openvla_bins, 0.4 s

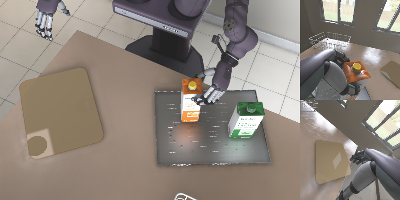R -350 -287 1375, -1 51 86, -43 77 -47, 114, tips 15 -24 137, 21 109 141, 4 109 141, -13 110 136, -28 111 118. L 160 -37 1293, -69 39 61, -2 -86 52, 62, tips 15 -4 140, 20 -80 140, 3 -80 141, -13 -77 135, -27 -76 121. Camera 1316, 1 -52 -86

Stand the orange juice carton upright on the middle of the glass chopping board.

128 128 128 128 128 128 255 128 128 128 128 128 128 128 128 128 128 128 128 128 128 128 62 122 128 128 128 128 105 128 128 128 128 128 128 128 128 128 128 128 128 128 128 128
